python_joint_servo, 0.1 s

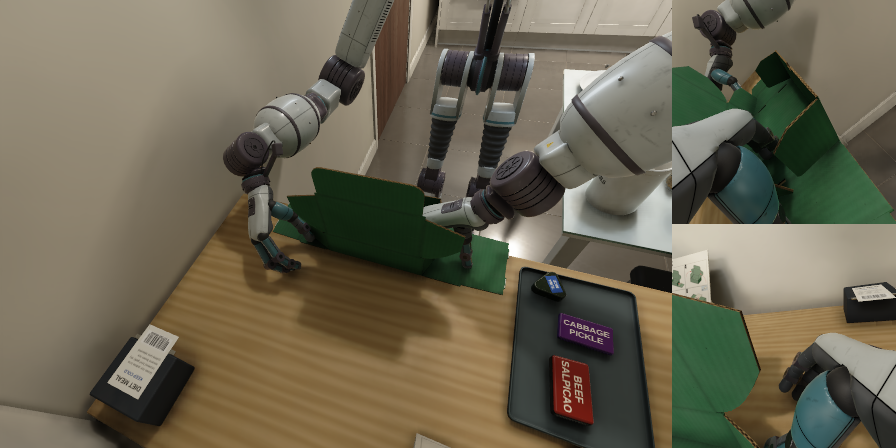R joints 23 22 4 84 61 -66 5, 713 -292 878, 2 67 -74, 100 -2 0, 59, tips 21 18 153, 30 98 155, 6 98 154. L joints 104 22 -142 96 -19 2 89, 623 -5 859, 23 -1 -97, -3 100 -2, 119, tips 21 14 152, 30 -130 153, 6 -131 155. Torso joints 569. Base. Camera 1033 13 1500, -52 -32 -79, -37 92 -13
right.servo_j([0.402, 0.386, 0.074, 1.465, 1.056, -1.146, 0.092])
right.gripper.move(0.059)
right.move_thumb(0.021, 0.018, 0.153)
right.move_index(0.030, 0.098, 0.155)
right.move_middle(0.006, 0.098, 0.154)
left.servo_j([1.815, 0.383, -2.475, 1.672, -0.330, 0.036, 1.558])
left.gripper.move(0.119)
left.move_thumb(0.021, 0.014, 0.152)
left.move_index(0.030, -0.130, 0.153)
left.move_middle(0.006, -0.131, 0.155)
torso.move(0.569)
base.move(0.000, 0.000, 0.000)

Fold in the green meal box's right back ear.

right.servo_j([0.379, 0.370, 0.117, 1.429, 1.258, -1.211, -0.012])
right.gripper.move(0.060)
left.servo_j([1.773, 0.402, -2.444, 1.645, -0.345, 0.054, 1.540])
left.gripper.move(0.109)
left.move_thumb(0.027, -0.001, 0.156)
left.move_index(0.030, -0.127, 0.155)
left.move_middle(0.007, -0.129, 0.155)
torso.move(0.567)
